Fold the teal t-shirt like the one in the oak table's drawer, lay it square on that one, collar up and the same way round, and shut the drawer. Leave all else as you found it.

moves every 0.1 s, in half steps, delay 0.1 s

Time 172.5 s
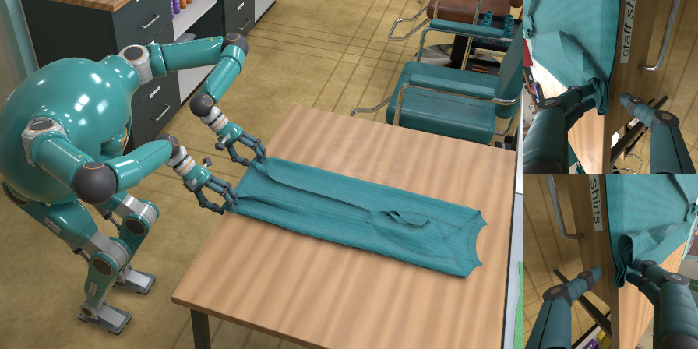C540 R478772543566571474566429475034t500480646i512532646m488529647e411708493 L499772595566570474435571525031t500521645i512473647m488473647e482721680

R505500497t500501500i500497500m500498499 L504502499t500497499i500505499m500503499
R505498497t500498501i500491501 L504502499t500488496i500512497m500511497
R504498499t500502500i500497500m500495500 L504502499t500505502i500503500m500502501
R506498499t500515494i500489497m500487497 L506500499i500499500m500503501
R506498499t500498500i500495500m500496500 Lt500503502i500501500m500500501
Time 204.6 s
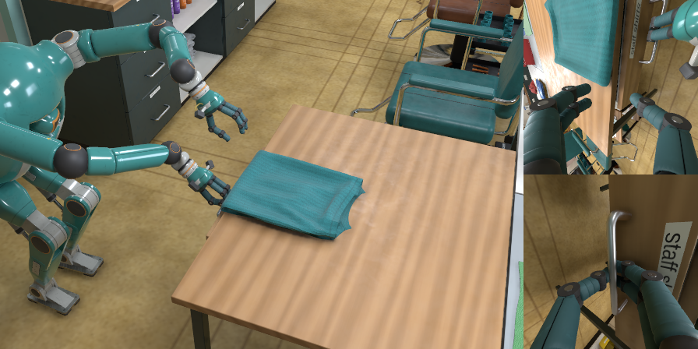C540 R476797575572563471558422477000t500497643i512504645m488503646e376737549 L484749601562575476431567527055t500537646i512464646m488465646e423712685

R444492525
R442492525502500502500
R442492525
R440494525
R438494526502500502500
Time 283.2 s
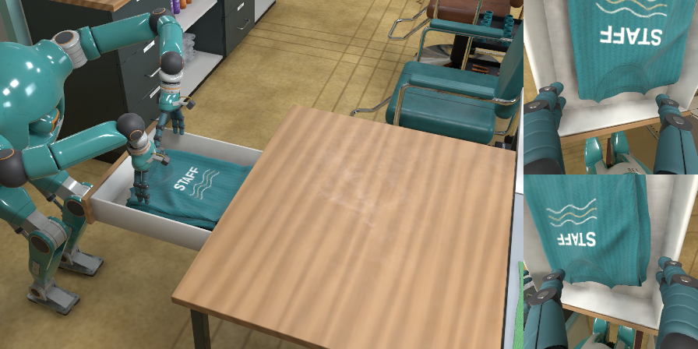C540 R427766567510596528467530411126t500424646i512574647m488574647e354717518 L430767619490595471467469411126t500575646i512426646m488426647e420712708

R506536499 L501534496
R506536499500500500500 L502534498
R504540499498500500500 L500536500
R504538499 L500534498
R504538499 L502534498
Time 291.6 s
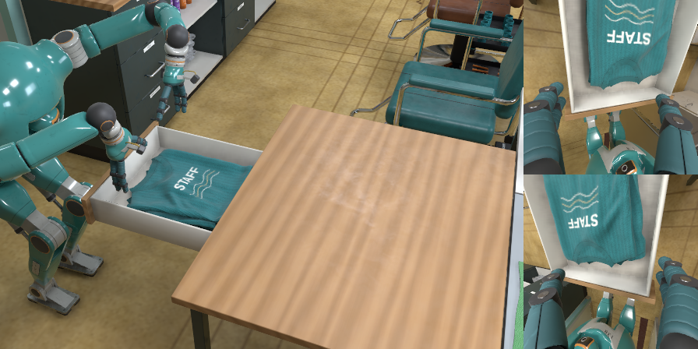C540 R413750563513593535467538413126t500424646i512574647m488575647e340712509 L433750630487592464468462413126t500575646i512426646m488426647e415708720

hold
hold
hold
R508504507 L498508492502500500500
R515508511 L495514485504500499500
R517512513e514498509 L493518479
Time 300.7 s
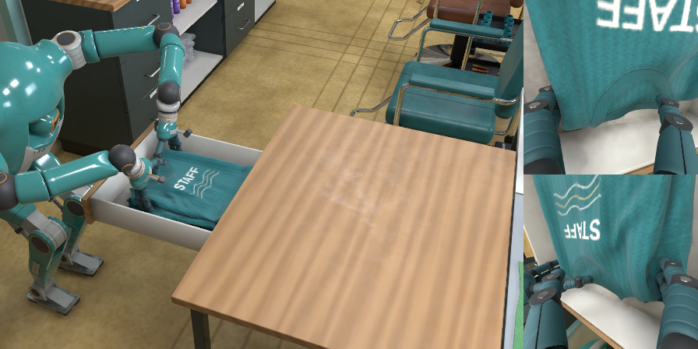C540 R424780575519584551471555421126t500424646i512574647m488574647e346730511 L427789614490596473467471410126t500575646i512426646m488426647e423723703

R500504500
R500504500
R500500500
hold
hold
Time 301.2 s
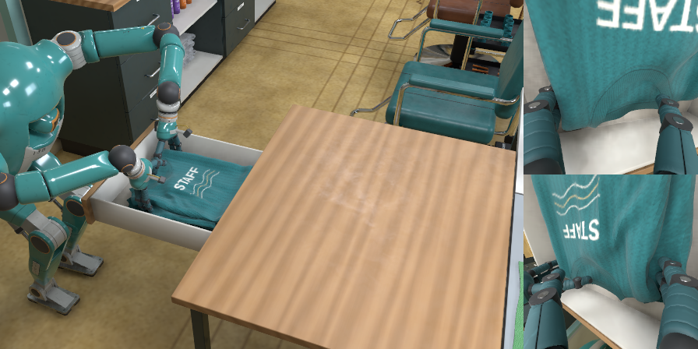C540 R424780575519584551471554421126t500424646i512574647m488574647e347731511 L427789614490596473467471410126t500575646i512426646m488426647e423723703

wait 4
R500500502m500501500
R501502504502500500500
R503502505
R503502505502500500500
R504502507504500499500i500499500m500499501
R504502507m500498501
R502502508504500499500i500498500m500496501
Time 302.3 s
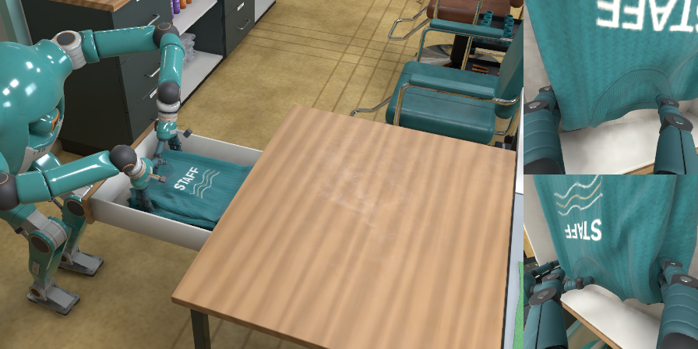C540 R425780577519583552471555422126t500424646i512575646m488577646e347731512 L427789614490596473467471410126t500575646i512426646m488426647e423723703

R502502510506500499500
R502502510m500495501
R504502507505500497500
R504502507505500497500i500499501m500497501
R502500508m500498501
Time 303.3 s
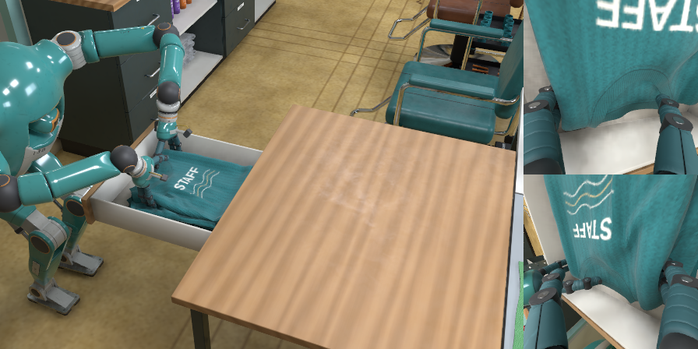C540 R426779580520580556472560425126t500424646i512575646m488573647e348733512 L427789614490596473467471410126t500575646i512426646m488426647e423723703

Ri500498501
Rm500501500
hold
Rm500503499
Ri500500501
R500504500502500500500i500501500
R500504502504500499500m500504498
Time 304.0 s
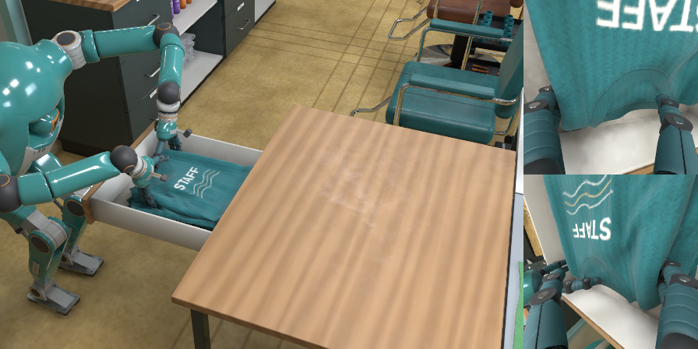C540 R426780580520580556472560425126t500425646i512573647m488572648e347733512 L427789614490596473467471410126t500575646i512426646m488426647e423723703

hold
R501504504m500504498
R501502504
R501502504502500498500i500499500
R501502506503500497500
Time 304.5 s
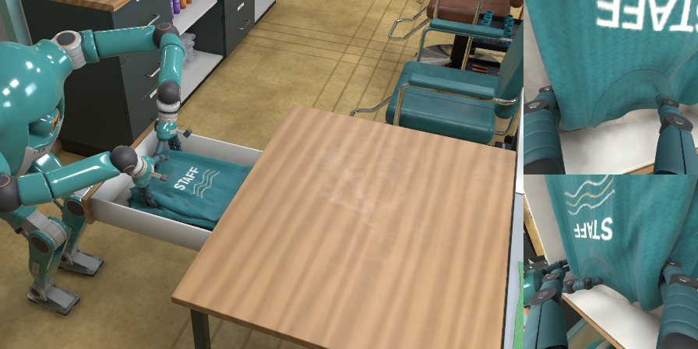C540 R426779580521580557472560425126t500425646i512575647m488574647e347733512 L427789614490596473467471410126t500575646i512426646m488426647e423723703

Ri500498500
R501502506i500497500
R501500506504500499500
R501500506
R501500506504500499500i500499501m500499501
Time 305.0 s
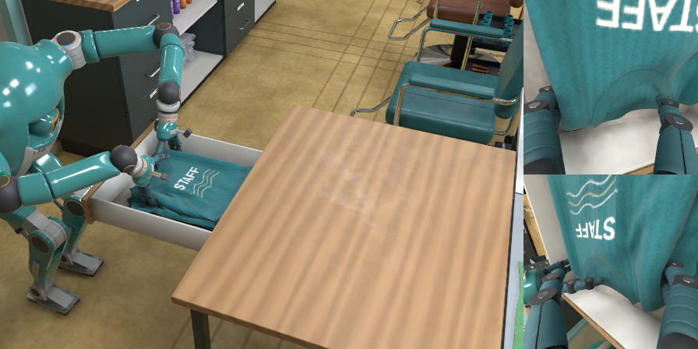C540 R426779581522579558472561426126t500424646i512574646m488577645e347733512 L427789614490596473467471410126t500575646i512426646m488426647e423723703

R501500506i500499501m500498501
R501500506504500499500m500496501
R501500506
R501498504503500497500m500496501
R501498504i500499501
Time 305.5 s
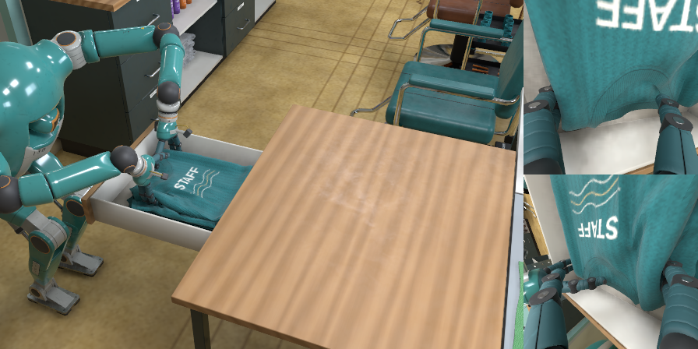C540 R426779582522578559473563427126t500424646i512573647m488575646e347734512 L427789614490596473467471410126t500575646i512426646m488426647e423723703

Rm500498501
Rm500498501
R500500500
Ri500499500m500499501
Rm500501500
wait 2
R500500500i500501500
R500498500
hold
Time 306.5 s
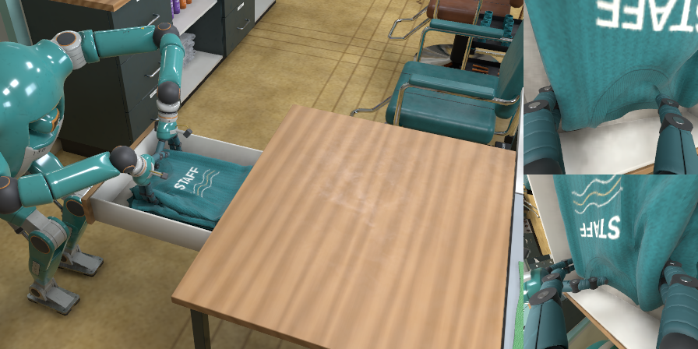C540 R426778583522577560473564428126t500425646i512574647m488573647e347734512 L427789614490596473467471410126t500575646i512426646m488426647e423723703

R500498500
R500496502
hold
R498498500500500502500
R498498500
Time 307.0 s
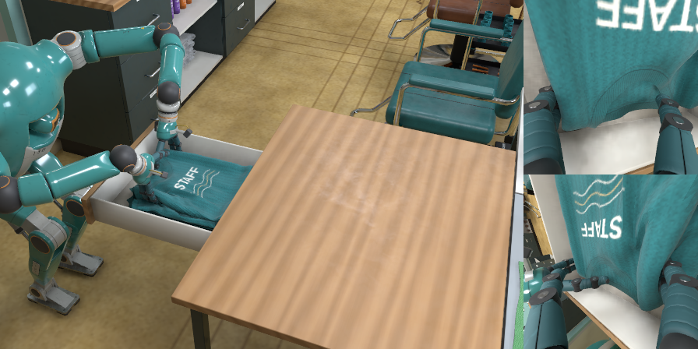C540 R426778583523577560473564428126t500425646i512574647m488573647e347734512 L427789614490596473467471410126t500575646i512426646m488426647e423723703

R500496500
hold
hold
hold
R498498492496498501500 L504500507
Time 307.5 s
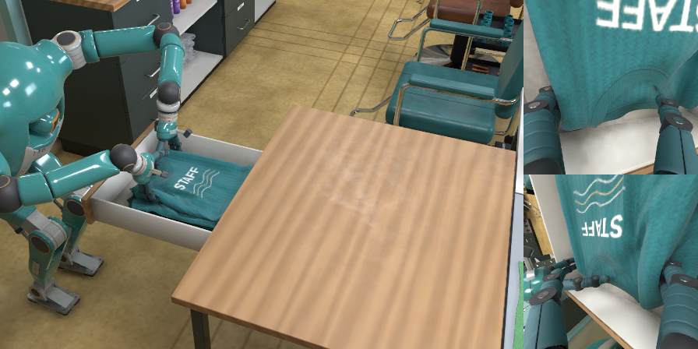C540 R426777583522577560473564428126t500425646i512574647m488573647e347733512 L427789614490596473467471410126t500575646i512426646m488426647e423723703

R495496485494498501500 L505498515498500500500
R494496483494500501500 L506494517
R492498483494500501500 L505488515
R494498483492500502500 L505484513
R495498485493500504500 L504480509
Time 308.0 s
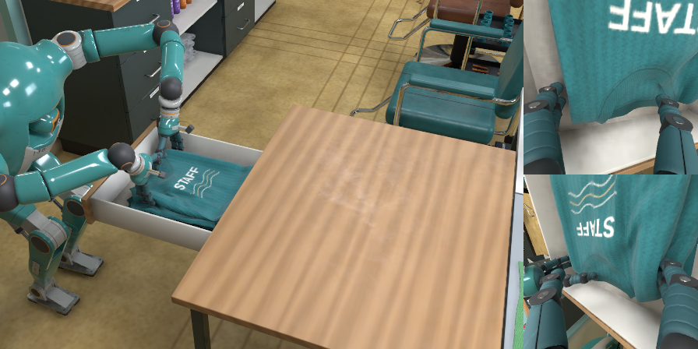C540 R425776579521580556473560424126t500425646i512574647m488573647e346731511 L428787618490596472467471410126t500575646i512426646m488426647e422722706

R495498487491500504500 L503478505
R495498485491500504500 L500478502
R495500487491500504500 L500476502
R495500489491500504500 L500474502
R494498491490500502500 L502472502498500500500
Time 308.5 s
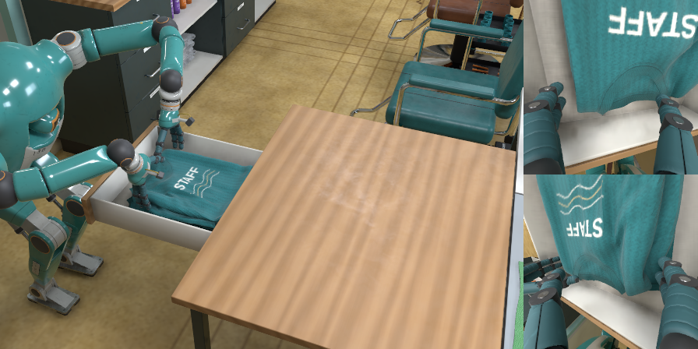C540 R423776575518586549471552420126t500425646i512574647m488573647e346729511 L429781619490596472467471410126t500575646i512426646m488426647e422720708

R494496493490500502500 L500470502
R496488493493500504500 L500468502
R497478495495500503500 L500470500
R497470497494500501500 L502470502
R495466497494500501500 L502468502
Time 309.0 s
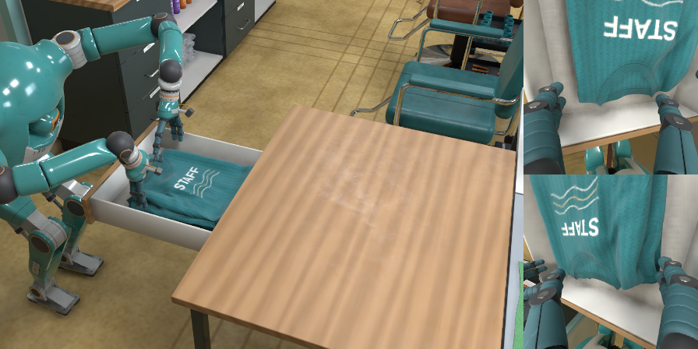C540 R422773572515589542469545416126t500425646i512574647m488573647e347725512 L429773620490595472467470411126t500575646i512426646m488426647e421717709

R495464497495500503500 L500470502498500500500
R495466497495500503500 L501472504
R495468495 L501472506
R494472491496500501500 L501474506498500502500e495482505
R492474492 L502476508497500503500e494484510
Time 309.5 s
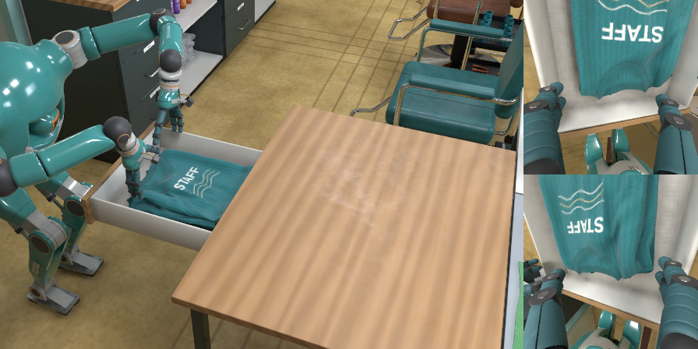C540 R420764571514591538469541414126t500425646i512574647m488573647e348720512 L429764621489595471467469411126t500575646i512426646m488426647e420714710

R492476492 L505476511
R492478490498500502500 L505476513498500500500
R492478490 L505476513496500501500
R489478488 L505478513
R489480488 L505480515498500500500
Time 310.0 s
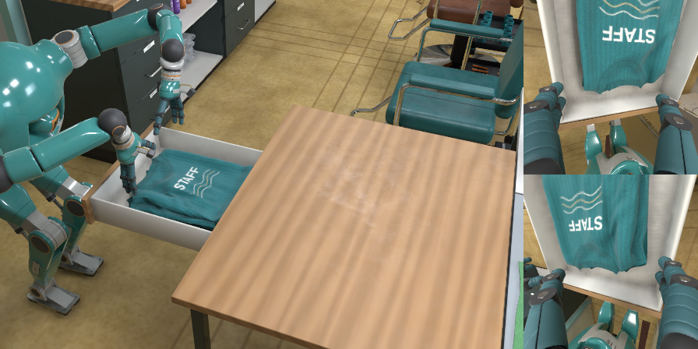C540 R418757568513592536468539413126t500425646i512574647m488573647e345716511 L430757624488594468468465412126t500575646i512426646m488426647e418710714

R489482488498500500500 L507480515498500500500
R489482488 L507480515498500502500
R489482488e487486495 L505482515498500502500
R489484488498500500500e489484496 L505484515498500500500
R490486490 L505486515498500500500
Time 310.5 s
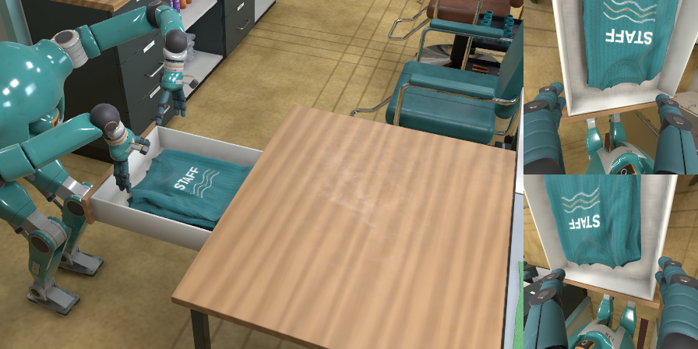C540 R415752565513593535468538413126t500425646i512574647m488573647e343714510 L432752628487593466468464413126t500575646i512426646m488426647e417709717

R492488492 L505488513498500500500
R495494495
L500496502
R500500500 L500498500
hold
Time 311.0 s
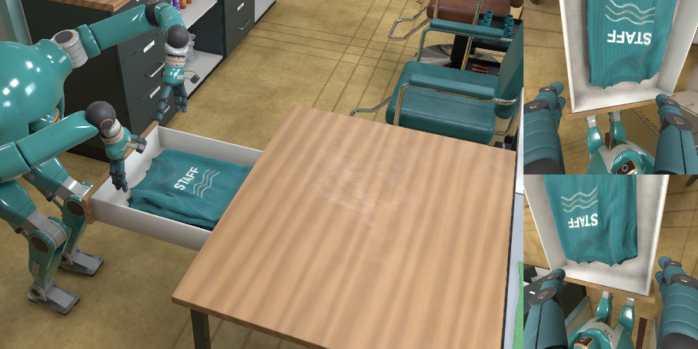C540 R413750563513593535468537413126t500425646i512574647m488573647e341712509 L433750630487593465468463413126t500575646i512426646m488426647e416709719

R502500502 L500500502
R507504513 L502500510
R511508524 L504500520
R513510532 L506498527
R514512536 L507498531
R516516537 L507498533
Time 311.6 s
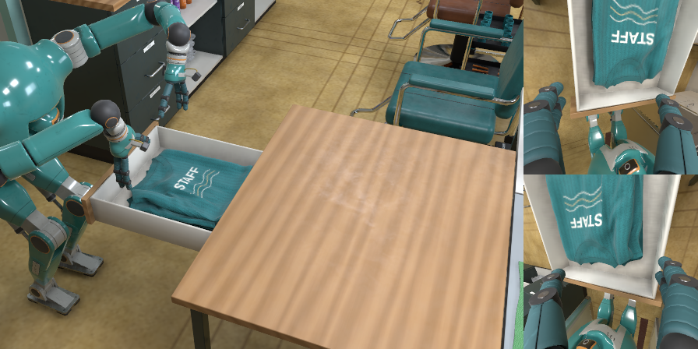C540 R415751568513593535468537413126t500425646i512574647m488573647e344713511 L434750634487593465468463413126t500575646i512426646m488426647e414709722

R516518537 L507498533
R516520537 L508498537
R518524537 L508498537
R518526537 L508498537
R516526535 L511498539
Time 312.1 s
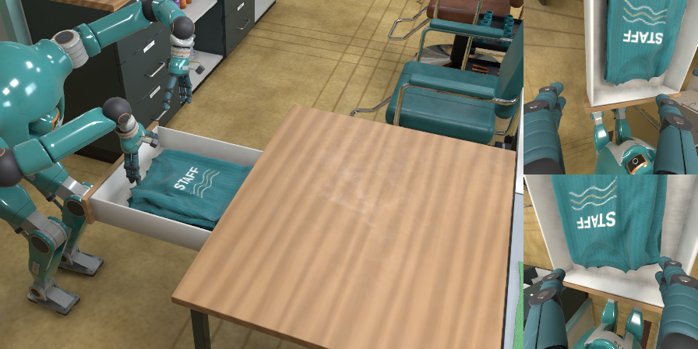C540 R421758579513593535468537413126t500425646i512574647m488573647e353716517 L436749645487593465468463413126t500575646i512426646m488426647e410709730

R516526533 L511496539
R515528531 L509496539
R515530530e520508518 L509498539
R512530528e518508517 L508498537
R514530526e518512517 L508498537
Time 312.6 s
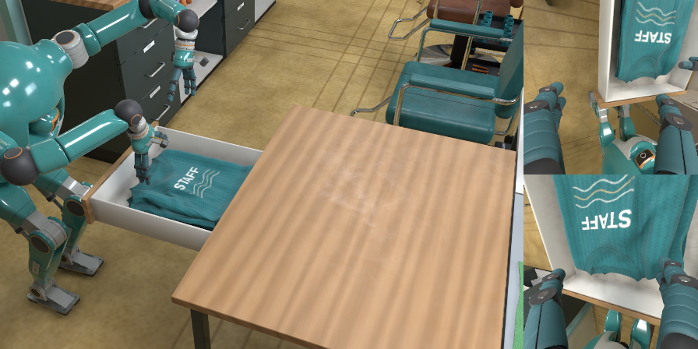C540 R425765588513593535468537413126t500425646i512574647m488573647e359719522 L438749655487593465468463413126t500575646i512426646m488426647e405709737

R511534522e518516517 L508498535
R511534520e516516515 L507498533
R510534518 L507498531
R507532515 L506500527
R507526513 L505498523
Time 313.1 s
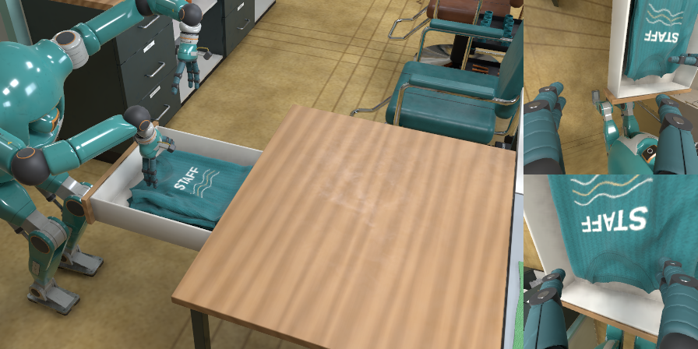C540 R428773594513593535468537413126t500425646i512574647m488573647e362723525 L440748664487593465468463413126t500575646i512426646m488426647e402708740

R504516507 L503498514
hold
hold
hold
R498500492
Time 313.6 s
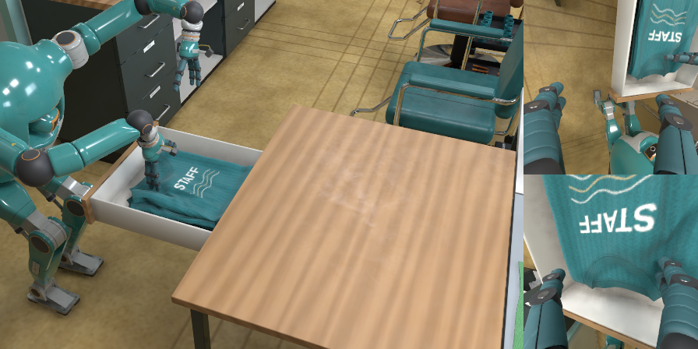C540 R428777595513593535468537413126t500425646i512574647m488573647e364725527 L441748667487593465468463413126t500575646i512426646m488426647e400708742

R495504485
R492506481
R493504479502500500500
R493502477
R491504477
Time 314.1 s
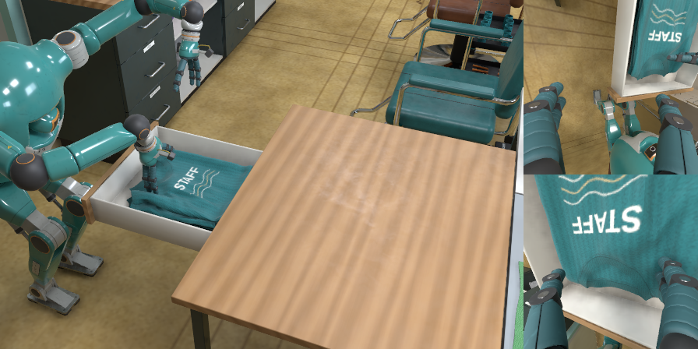C540 R427778590513593536468538413126t500425646i512574647m488573647e360726523 L441748667487593465468463413126t500575646i512426646m488426647e400708742

R491502475
R490502474
R490502472
R490502474
R490496474
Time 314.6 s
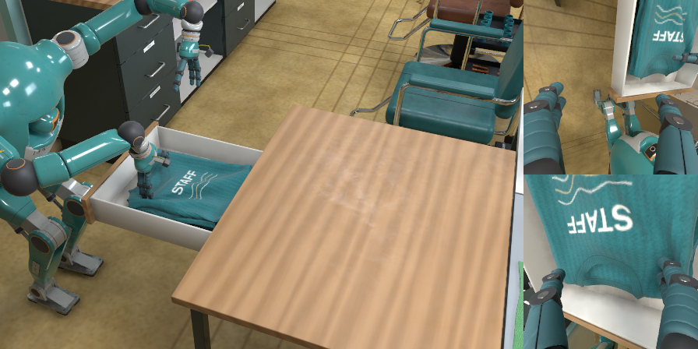C540 R424779583513593536468538413126t500425646i512574647m488573647e356726518 L441748667487593465468463413126t500575646i512426646m488426647e400708742

R490492474
R491486475i500501499
R494484481
R495480487
R494480491
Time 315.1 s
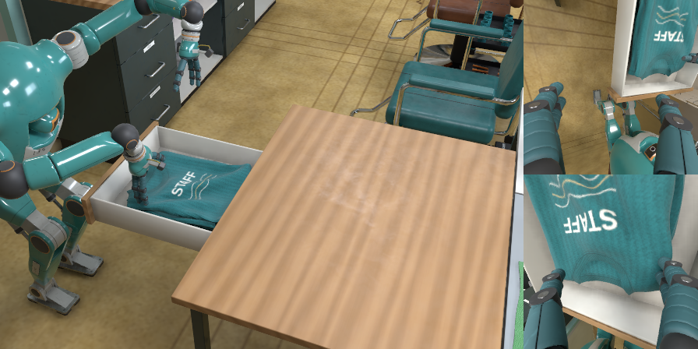C540 R422776578513593536468538413126t500425646i512574646m488573647e352725515 L441748667487593465468463413126t500575646i512426646m488426647e400708742

R492478493
R493476495
R493474497
R493474497
R494474499
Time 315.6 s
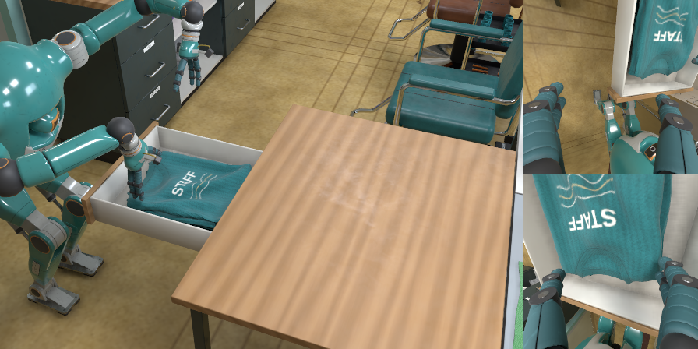C540 R420769576513593536468538413126t500425646i512574646m488573647e350722514 L441748667487593465468463413126t500575646i512426646m488426647e400708742

R494476499e496480499
R494476499
R494478501
R497486503
hold
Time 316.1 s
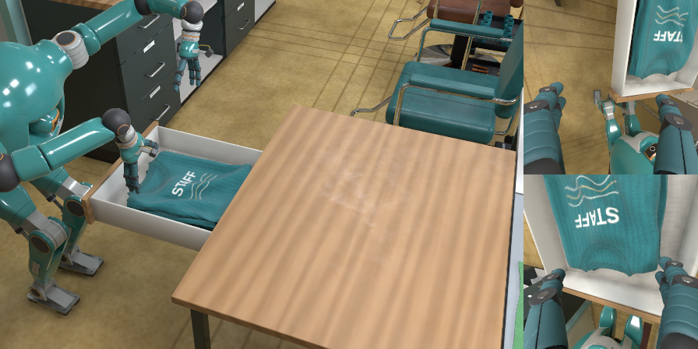C540 R418763576513593535468538413126t500425646i512574646m488573647e349718514 L441748667487593465468463413126t500575646i512426646m488426647e400708742

R500500500
hold
R500500500500498500500t500505500i500495501m500496500
R497496505498494498500i500494501
R492494510495490495500t500504500i500495500m500496500
R490492512492488493500t500503500i500496500m500496500
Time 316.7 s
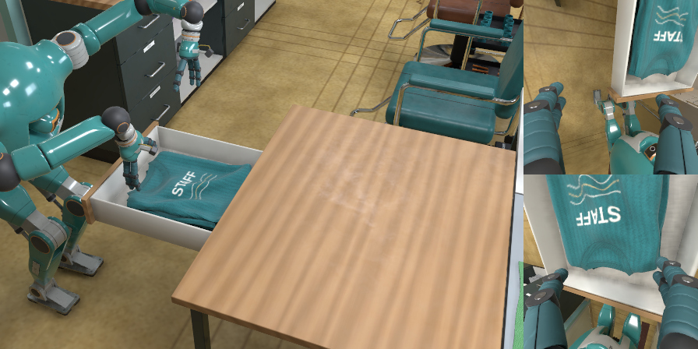C540 R418762577513593535471537412123t500429646i512569647m488569647e349717514 L441748667487593465468463413126t500575646i512426646m488426647e400708742

R490492512492486493500t500503500i500496500m500496500
R488492513492484493500t500503500i500496500m500496500
R488492513490484494500t500503500i500496500m500496500
R489494515490484494500t500503499i500496499m500497499
R487494515492484492500t500503499i500496499m500497499
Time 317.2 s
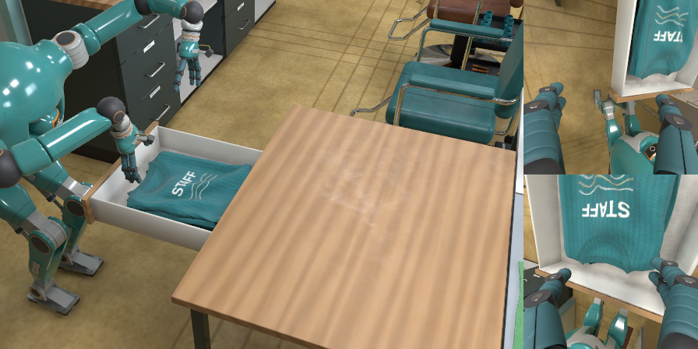C540 R415760580514595529486531406112t500434646i512563647m488563647e350715515 L441748667487593465468463413126t500575646i512426646m488426647e400708742

R487494515492484492500t500503500i500496500m500496500
R487494515490484492500t500504500i500495500m500495500
R485494518490482492500t500504500i500494500m500495500
R483494516490482492500t500504500i500495500m500495500
R483496516490482492500t500503500i500495500m500495500
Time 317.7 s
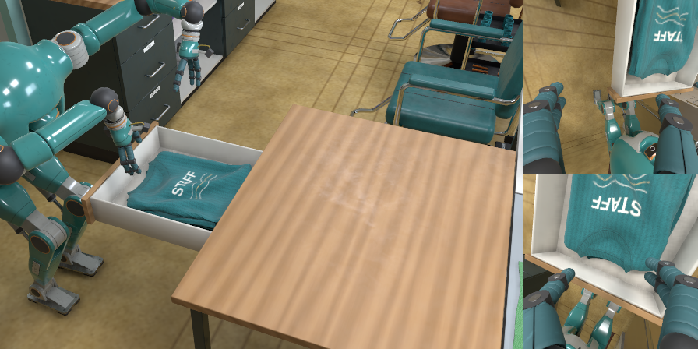C540 R411758585518596523506522403098t500440646i512555646m488556647e351713516 L441748667487593465468463413126t500575646i512426646m488426647e400708742

R482496518490480492500t500503500i500494500m500495500
R482496520490480492500t500504500m500495500
R482498518490480490500t500504500i500495500m500495500
R480498519490480490500t500504500i500495500m500495500
R480498519490480492500t500504500i500495500m500495500
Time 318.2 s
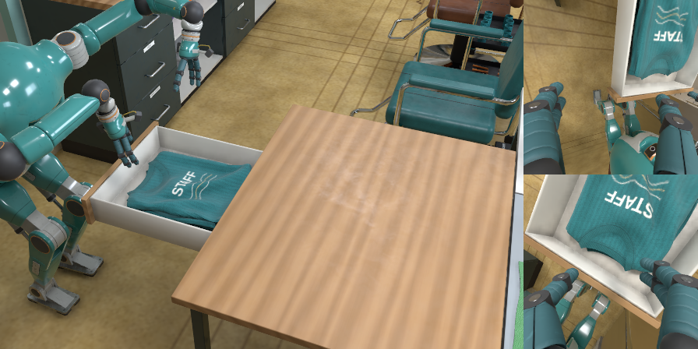C540 R405757590523596517526511404085t500446645i512547646m488549646e352711517 L441748667487593465468463413126t500575646i512426646m488426647e400708742

R478500519490480492500t500504500i500495500m500495500
R478500519488480490500t500505500i500495500m500495500
R478498519488478492500t500505500i500495500m500495500
R478500521489478496500t500505500i500495500m500495500e509484512
R475502524487478499500t500504500i500495500m500495500
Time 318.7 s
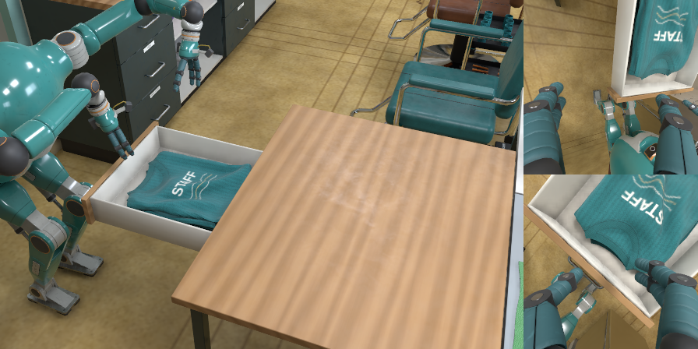C540 R399757595527596512545498411071t500452645i512540646m488541646e354708520 L441748667487593465468463413126t500575646i512426646m488426647e400709742

R471502525488476501500t500504500i500495500m500495500
R471504525488478503500t500504500i500495500m500495500
R469506525488478503500t500505500i500495500m500495500
R467508526488478501500t500505500i500495500m500495500
R465510526486476501500t500505500i500495500m500495500
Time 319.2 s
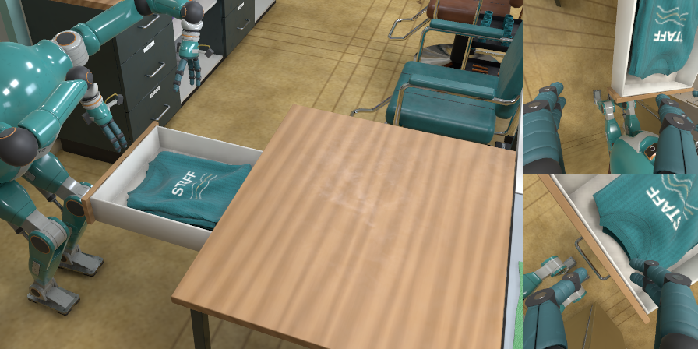C540 R391759602524597506563489423058t500459645i512533646m488534647e359706526 L441748667487593465468463413126t500575646i512426646m488426647e400709742

R465510528486476501500t500505500i500495500m500495500
R465510526488478503500t500505500i500495500m500495500
R467512526488478503500t500505500i500495500m500495500
R470514523488478501500t500505500i500495500m500495500
R472514521488478501500t500505500i500495500m500495500
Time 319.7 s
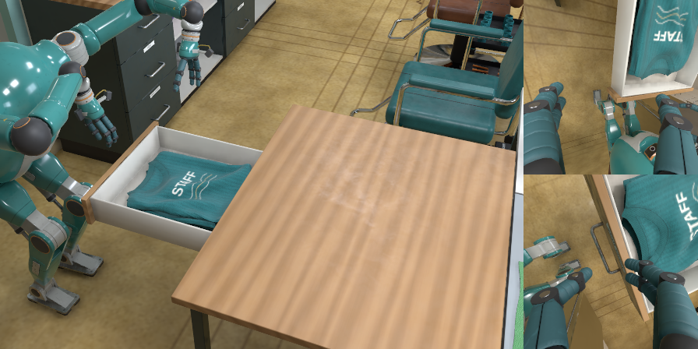C540 R382761608523597499577481439045t500465646i512527646m488528647e364705533 L441748667487593465468463413126t500575646i512426646m488426647e400709742

R474514520488478503500t500505500i500495500m500495500e517488531
R479516517488478503500t500505500i500495500m500495500e517494531
R483516514488480501500t500505500i500495500m500495500e517498531
R486518509490482500500t500505500i500495500m500495500
R489520506490484500500t500505500i500495500m500495500
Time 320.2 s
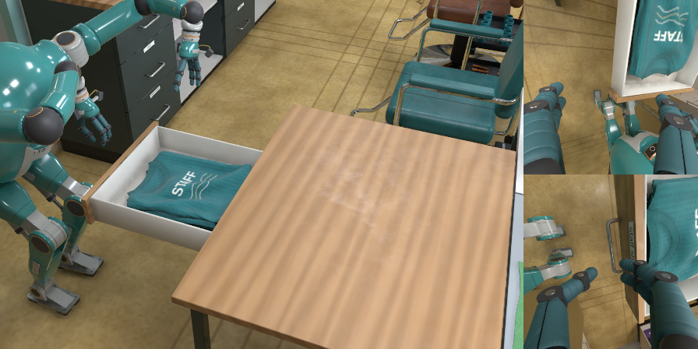C540 R376766612523597493588476459030t500473646i512519646m488521647e369703541 L441748667487593465468463413126t500575646i512426646m488426647e400709742

R491524506493490497500t500505500i500495500m500495500
R493530506497496495500t500505500i500495500m500495500
R493538504499500494500t500505500i500495500m500495500
R495544503499500494500t500505500i500495500m500495500
R495550503497500495500t500505500i500495500m500495500
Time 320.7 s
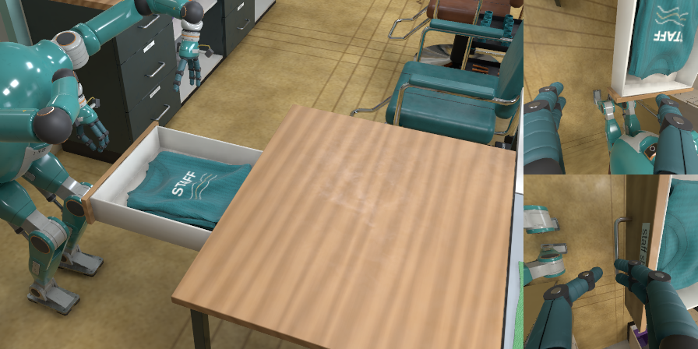C540 R374775614527596489589471466014t500481646i512512647m488513647e374708547 L441748667487593465468463413126t500575646i512426646m488426647e400709742

R495554503497500495500t500505500i500495500m500495500
R497556503499500494500t500505500i500495500m500495500
R496556501499500494500t500505500i500495500m500495500
R496556501499500494500t500505500m500495500
R498554500499500496500t500505500i500498500m500497500e508532517
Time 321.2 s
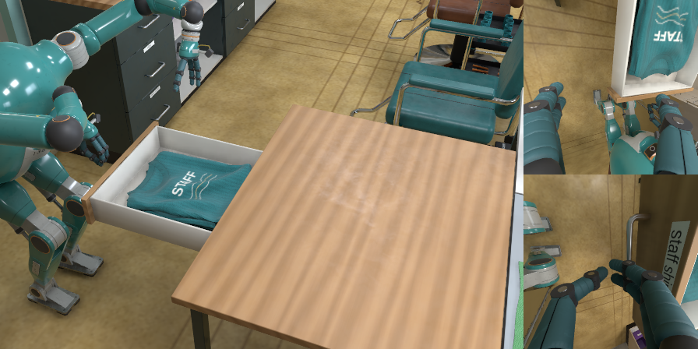C540 R373789614532594487588466466001t500488646i512505647m488506647e377716552 L441748667487593465468463413126t500575646i512426646m488426647e400709742

R498552500497500497500t500505500
R498548500497500497500t500502499i500498499m500498499
R500528500t500510495i500492496m500492496
R500508500t500518489i500485492m500485492
Rt500520488i500484491m500484491
